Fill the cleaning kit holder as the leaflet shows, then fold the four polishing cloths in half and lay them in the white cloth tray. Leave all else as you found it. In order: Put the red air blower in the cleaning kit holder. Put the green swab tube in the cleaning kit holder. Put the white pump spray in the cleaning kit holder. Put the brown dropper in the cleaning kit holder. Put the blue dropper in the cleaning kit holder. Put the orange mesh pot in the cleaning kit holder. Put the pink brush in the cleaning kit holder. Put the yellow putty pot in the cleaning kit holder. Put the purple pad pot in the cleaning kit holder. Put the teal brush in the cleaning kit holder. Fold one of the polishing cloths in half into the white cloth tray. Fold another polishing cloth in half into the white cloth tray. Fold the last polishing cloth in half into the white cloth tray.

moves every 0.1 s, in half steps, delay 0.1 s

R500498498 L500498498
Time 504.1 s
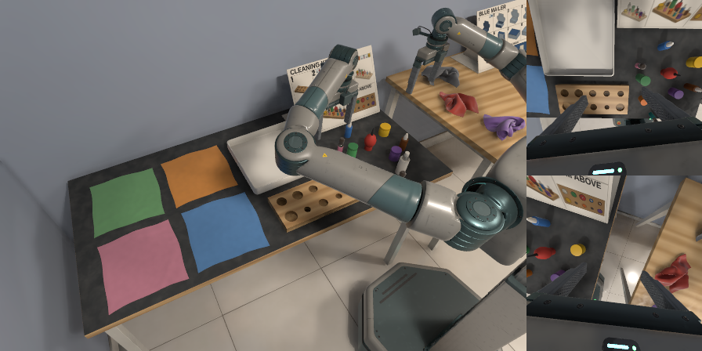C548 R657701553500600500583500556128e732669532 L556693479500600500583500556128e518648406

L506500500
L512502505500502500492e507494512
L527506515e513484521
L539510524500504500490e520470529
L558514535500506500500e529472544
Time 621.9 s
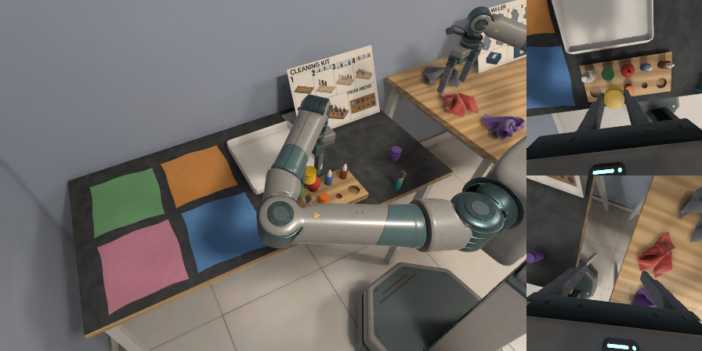C548 R688701551500600500583500556128e763658521 L531706437500600500590500543044e506656357

L449498447
L457498452
L462498458
L470498464
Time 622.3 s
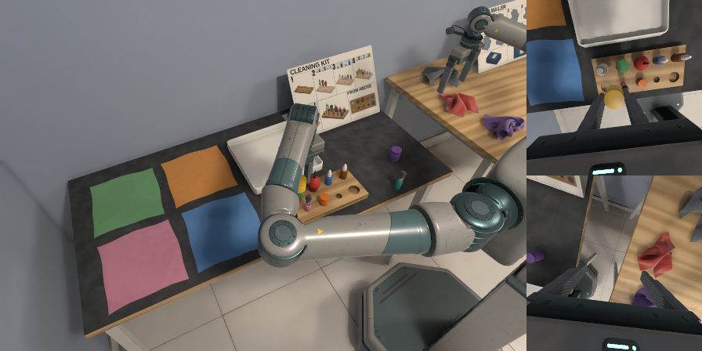C548 R688701551500600500583500556128e763658521 L523705428500600500590500543044e507657347

L474500471e505498474
L483506479e503500482
L489514487e503498484
L495532490e501508490
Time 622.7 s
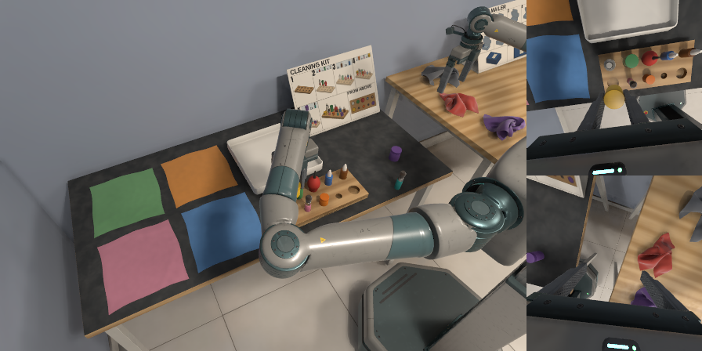C548 R688701551500600500583500556128e763658521 L518706423500600500590500543044e507657341

L498548496
L500566498
L500580498
L502586498
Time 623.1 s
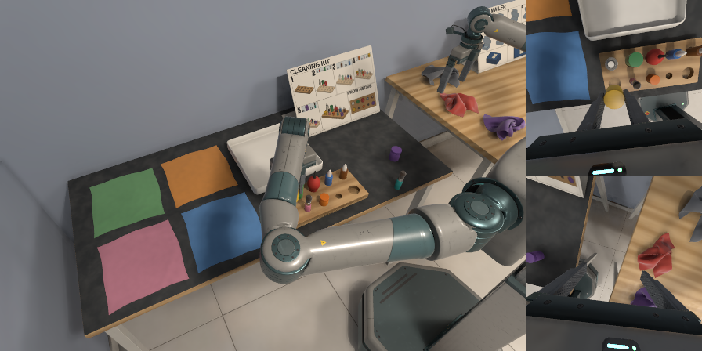C548 R688701551500600500583500556128e763658521 L517713423500600500590500543044e508659339

L502588498
L502582498
L502572498
L502556498
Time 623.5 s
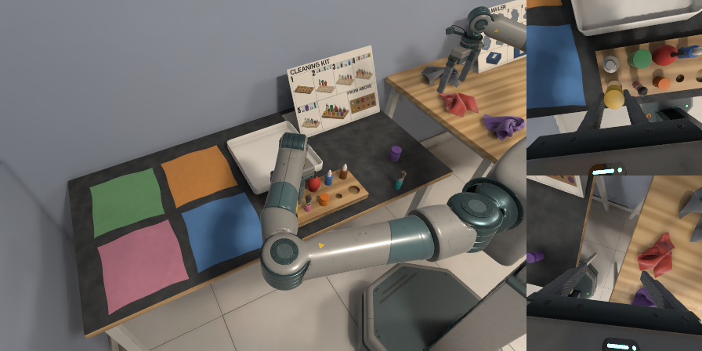C548 R688701551500600500583500556128e763658521 L517728423500600500590500543044e508664338

L500538498
L500522498
hold
L502502498
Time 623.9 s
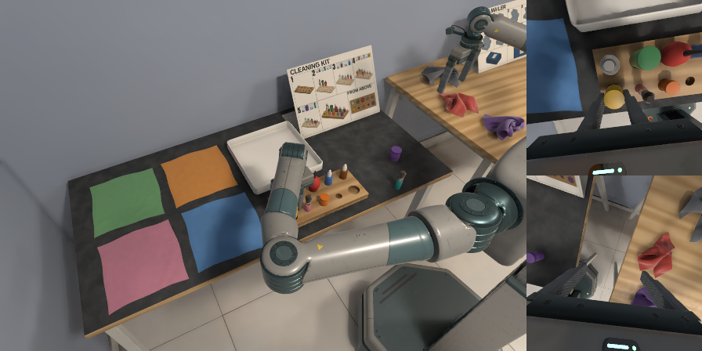C548 R688701551500600500583500556128e763658521 L517734423500600500590500543044e508666338

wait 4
L502498500
hold
hold
L502498500
L502500500
L502502500
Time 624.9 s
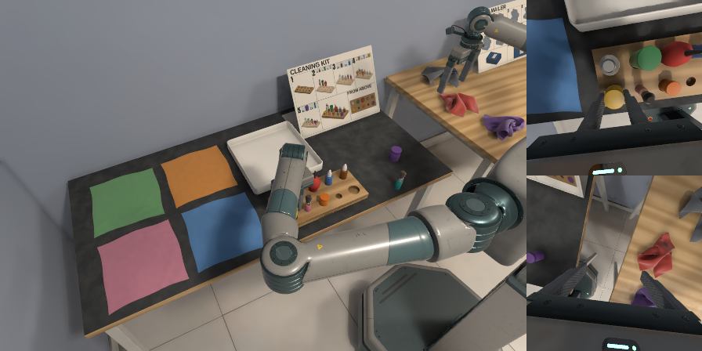C548 R688701551500600500583500556128e763658521 L517735423500600500590500543044e508666338

L502504500
L502508498
L502510498
L502514498
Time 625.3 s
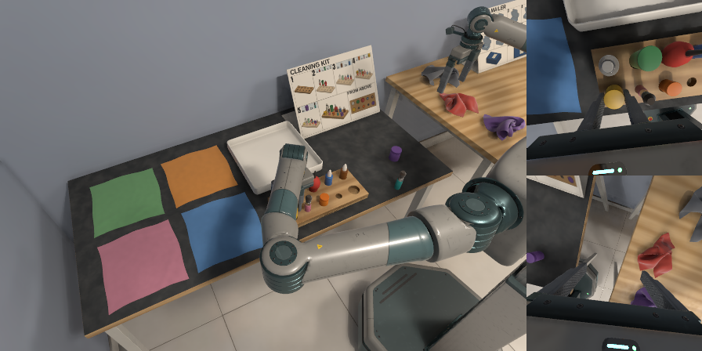C548 R688701551500600500583500556128e763658521 L518736423500600500590500543044e508666338

L502514498
L502514500
L500514500
L500512500
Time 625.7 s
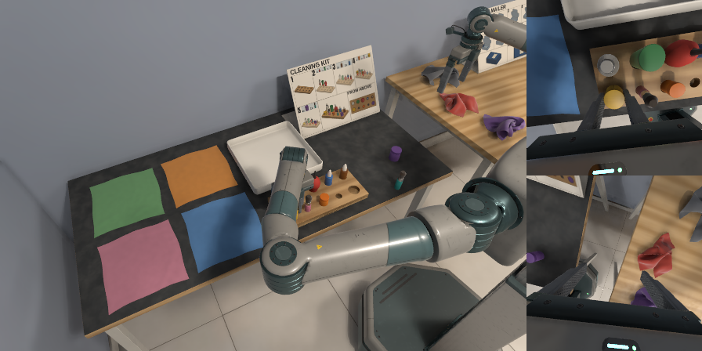C548 R688701551500600500583500556128e763658521 L518739423500600500590500543044e508667338

L500508498
hold
L502500498
hold
hold
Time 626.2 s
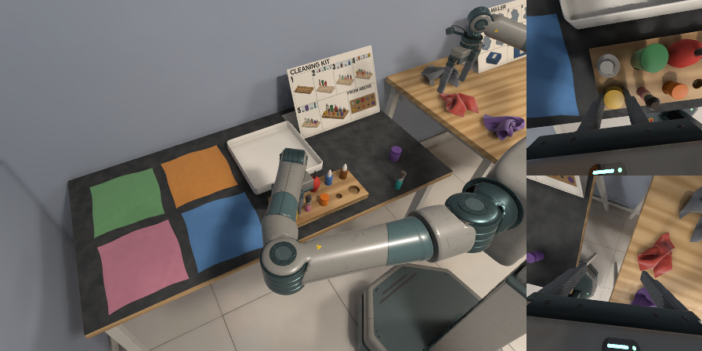C548 R688701551500600500583500556128e763658521 L518740423500600500590500543044e508668338

L502500498500500500514
L502500498500500500512
hold
hold
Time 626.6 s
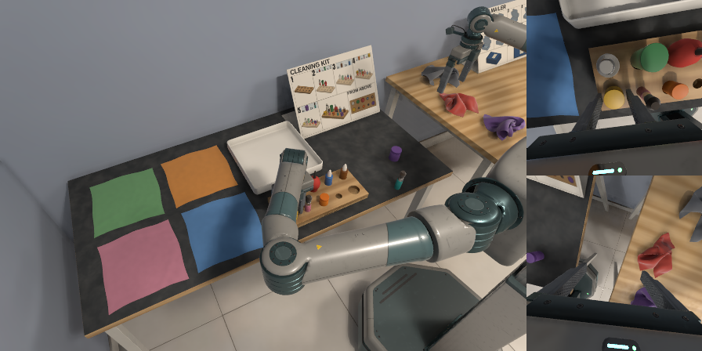C548 R688701551500600500583500556128e763658521 L518740423500600500590500543056e508668338

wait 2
L500484500
L500466500e498484502
L500436500
L502414498
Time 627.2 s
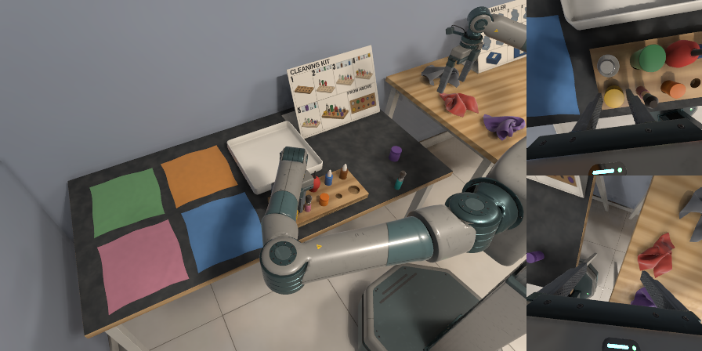C548 R688701551500600500583500556128e763658521 L518736423500600500590500543056e508666338

L502398498
L502394498
L504408500
L508428504
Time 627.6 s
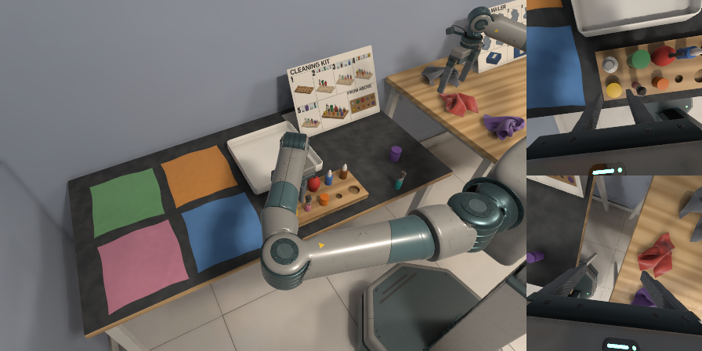C548 R688701551500600500583500556128e763658521 L518720423500600500590500543056e508661339

L516456507
L525478515500500500503
L535492522
L544496528
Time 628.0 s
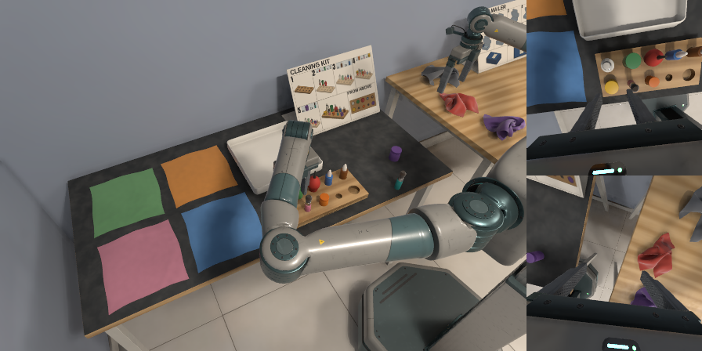C548 R688701551500600500583500556128e763658521 L520715424500600500590500543059e507660341

Re494500502 L554498533e493494552
L564498538e493494562
L573498546e494492574
L581498552500500500503
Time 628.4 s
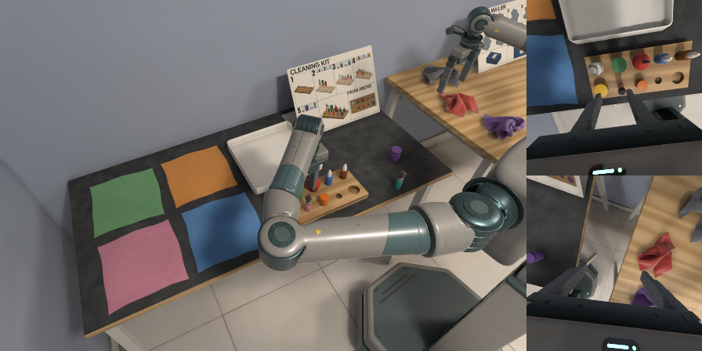C548 R688701551500600500583500556128e763658521 L529715430500600500590500543059e506660347

L587498557
L594500561
L600500565
L606498568
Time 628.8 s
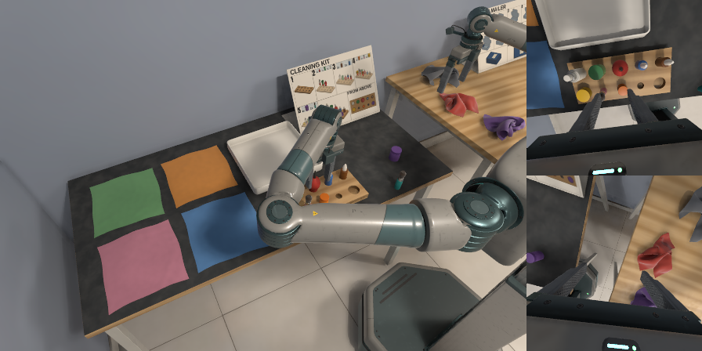C548 R688701551500600500583500556128e763658521 L542715439499600500590501543062e506659361

L610498572e517496629
L614498574e526490635
L618498576
L619498578502502498503
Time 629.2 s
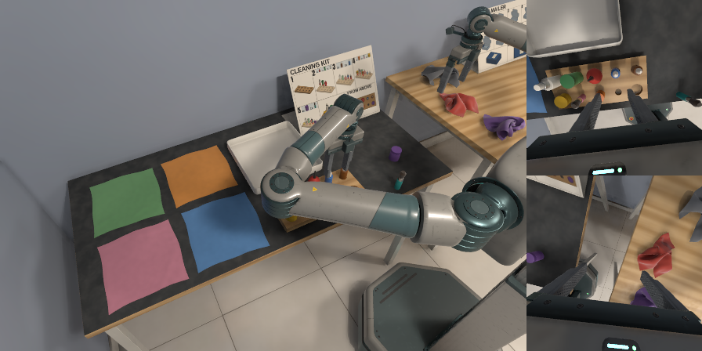C548 R688701551500600500583500556128e763658521 L559715451499600500590501543062e508658381

L621498577
L621498577
L620498575
L616498576e571496628
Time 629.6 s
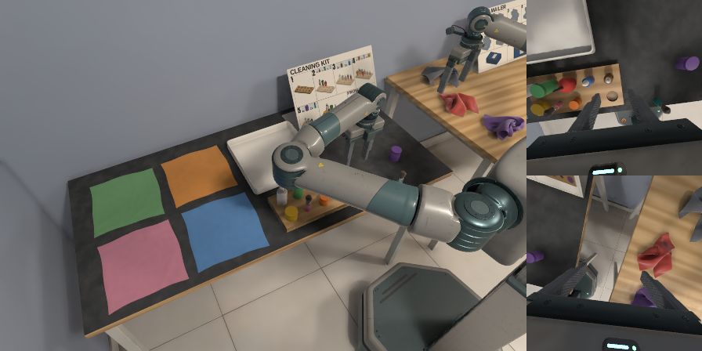C548 R688701552500600500583500556128e763658521 L578715464500600500591500542065e515657404

L614498574e577492620
L610498572
L608500568
L602498566500500500503
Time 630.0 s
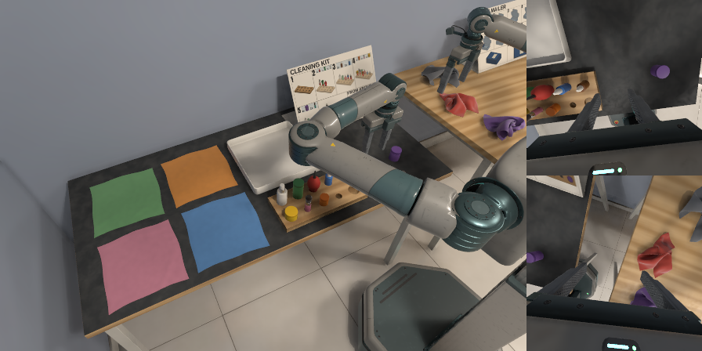C548 R688701552500600500583500556128e763658521 L598715477500600500591500542065e530656427

L596498563
L589498557
L583498553
L575500548
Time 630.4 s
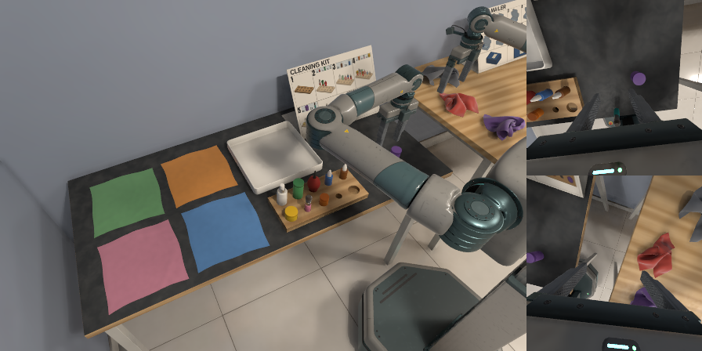C548 R688701552500600500583500556128e763658521 L612715486499600499591501542068e540656438

L566506542
L558514535
L548530527
L537544522
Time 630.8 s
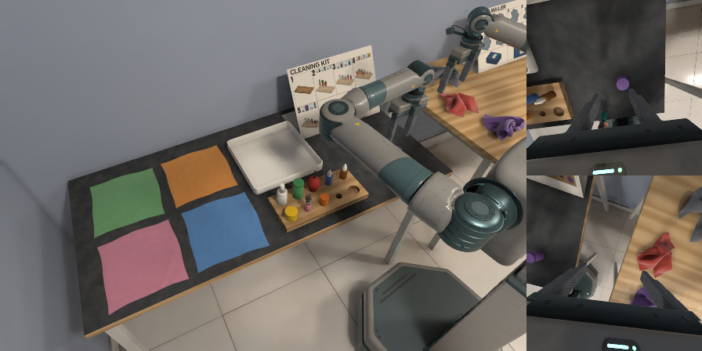C548 R688701552500600500583500556128e763658521 L623717493499600499591501542068e552656448

L527562517
L519572511
L510580505
L504582500
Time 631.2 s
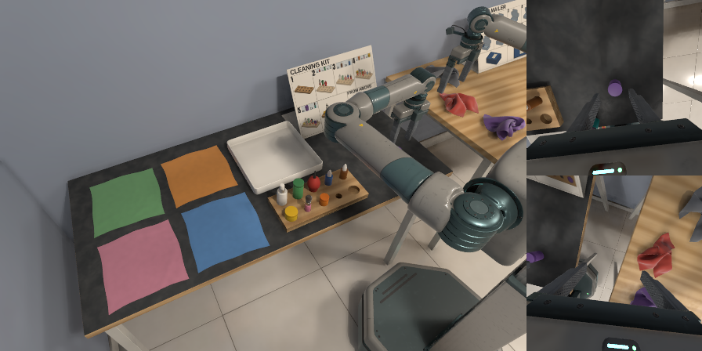C548 R688701552500600500583500556128e763658521 L627726496499600499591501542068e555661450

L502576498
L500568496
L500550498
L500536498
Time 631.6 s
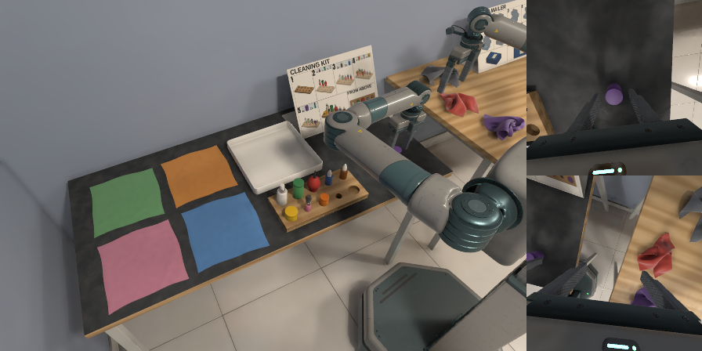C548 R688701552500600500583500556128e763658521 L627739496500600499591501542068e556670450

L500520498
hold
hold
hold
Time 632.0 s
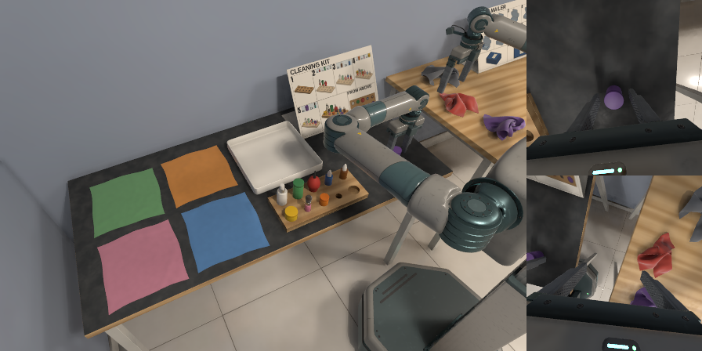C548 R688701552500600500583500556128e763658521 L627742496500600499591501542068e556672450

hold
hold
hold
L498498496
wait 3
L498498498502500500496
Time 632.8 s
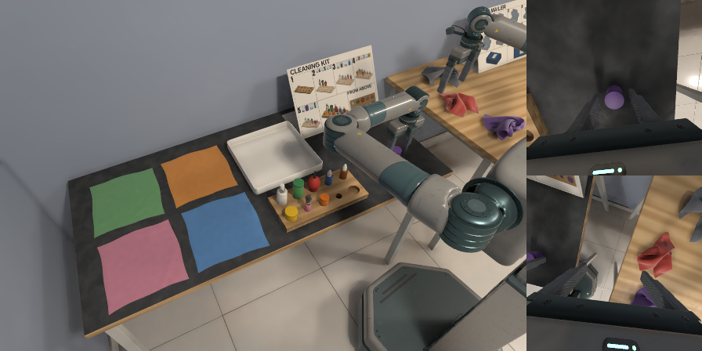C548 R688701552500600500583500556128e763658521 L627742496500600499591501542068e556672450

hold
L498498498500500500496
hold
L500498498500500500496
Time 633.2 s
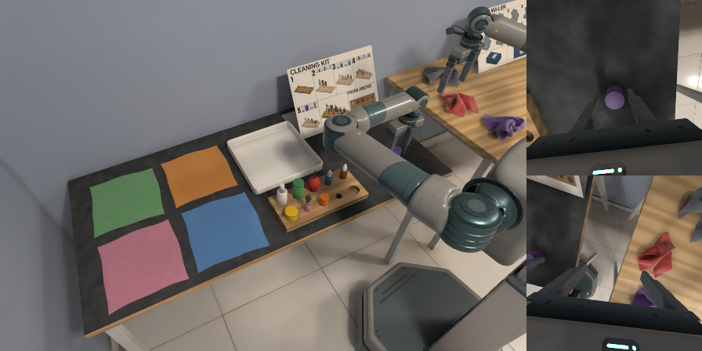C548 R688701552500600500583500556128e763658521 L627742496500600500591500542060e556672449

hold
L500498496500500500496
hold
L500498496500500500496
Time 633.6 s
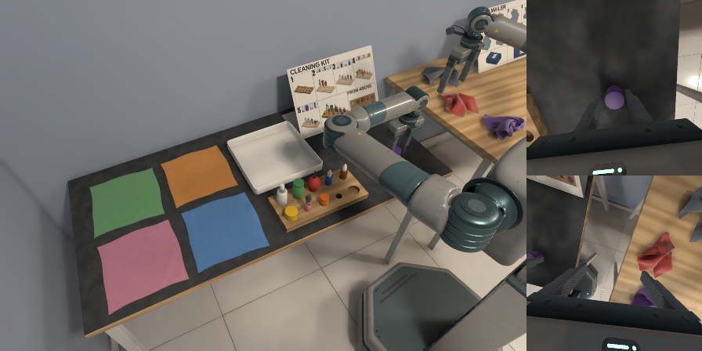C548 R688701552500600500583500556128e763658521 L627742496500600500591500542052e556672449

hold
L500498498502500500496
hold
L500498498500498500496
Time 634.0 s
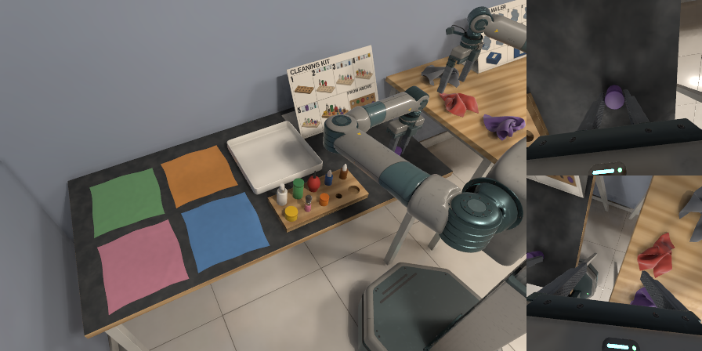C548 R688701552500600500583500556128e763658521 L627742496500600500591500542044e556672449

hold
L500498498500500500496
hold
hold
hold
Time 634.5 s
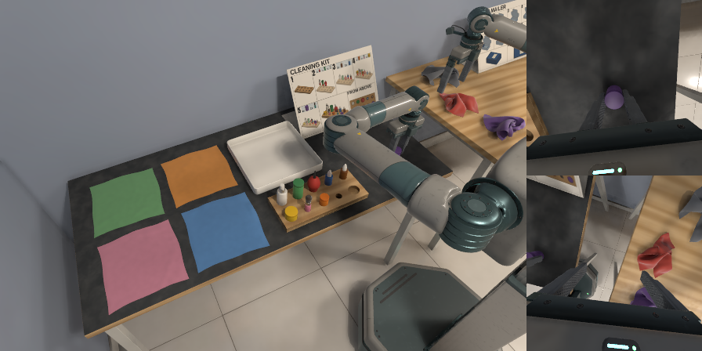C548 R688701552500600500583500556128e763658521 L627742496500600500591500543040e556672449

L498484498
L498468498
L500446498
L500432496
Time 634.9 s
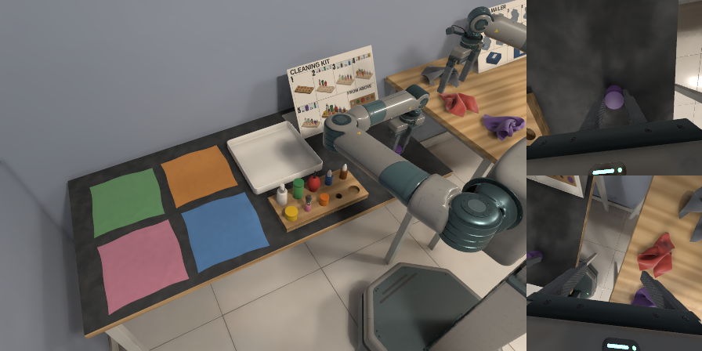C548 R688701552500600500583500556128e763658521 L627738496500600500591500542040e555670450

L496430492
L489440487
L477460477
L464478466
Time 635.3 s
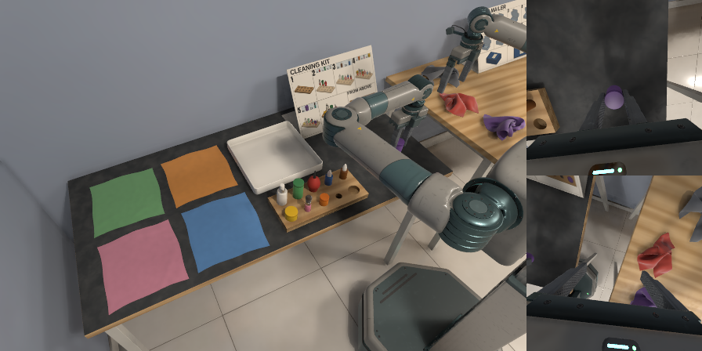C548 R688701552500600500583500556128e763658521 L626730495500600500591500543040e555665449

L451492453
L441496443
L430498432
L422498424
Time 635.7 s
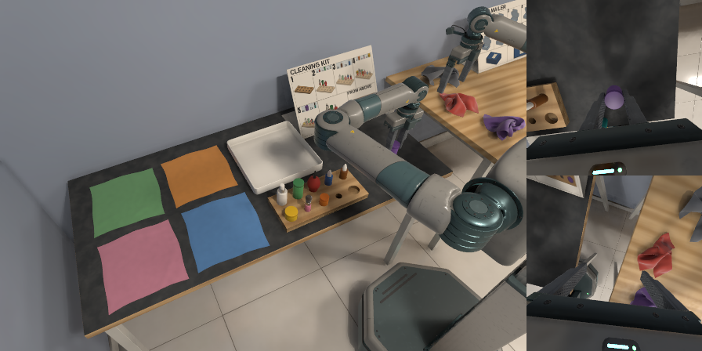C548 R688701552500600500583500556128e763658521 L618728488500600501591500542040e548663444

L413498417
L407498413
L405500409e414498401
L405500409
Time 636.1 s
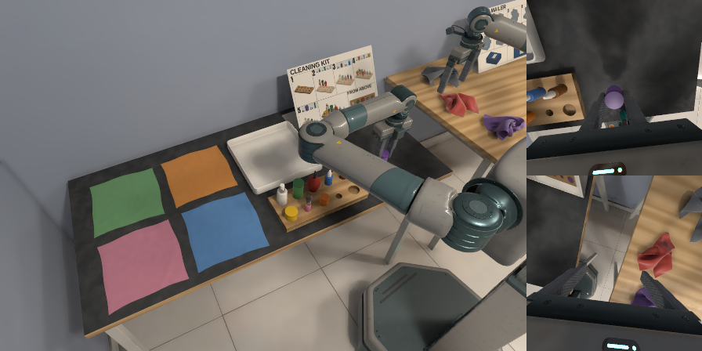C548 R688701552500600500583500556128e763658521 L603728474500600501591500542040e531664428

L407498411
L411500413
L417498420
L424500428
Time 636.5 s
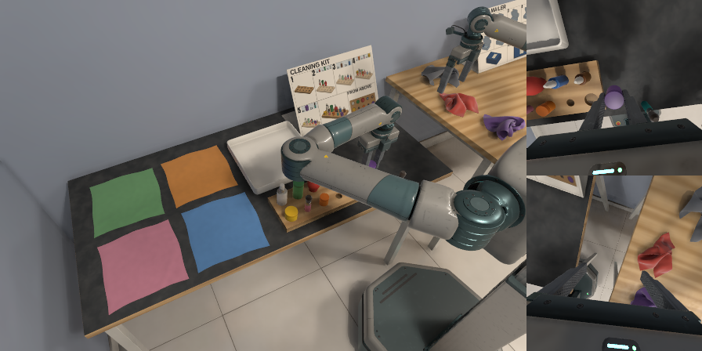C548 R688701551500600500583500556128e764657521 L588728461500600501591500542040e519663411

L436510437
L447524447
L462534460
L472536473
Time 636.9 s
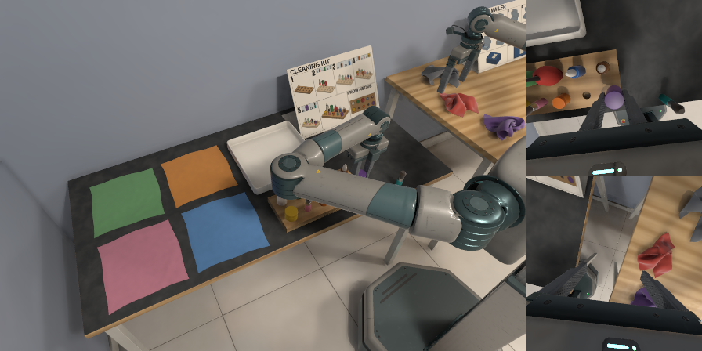C548 R688701551500600500583500556128e764657521 L580730453500600500591500542040e514665401

L483526485
L491514490
hold
hold
